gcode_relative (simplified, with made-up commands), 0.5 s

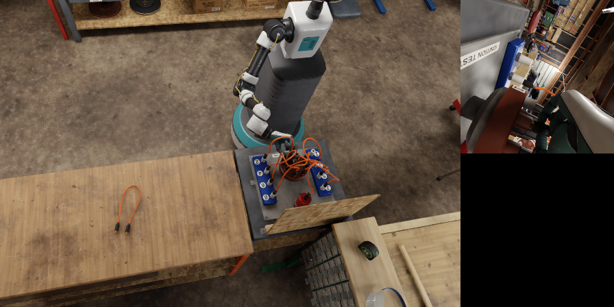R 651 -226 983, 96 19 -22, -17 98 7, 0, tips 12 39 103, 18 63 107, 7 45 63, -11 43 56, -22 42 51. Base. Camera 1263 -780 2387, -42 17 -89, 19 98 10

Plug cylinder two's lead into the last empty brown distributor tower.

G91 G1 X0.5 Y0.7 Z10.2 A-0.5 B-0.7 C0.1 S13.5
M100 (thumb) -3.4 -36.6 22.7
M100 (index) -7.7 35.0 23.9
M100 (middle) 0.0 0.0 8.9
M100 (ring) 0.3 -1.8 6.8
M100 (little) 0.0 -2.1 4.3
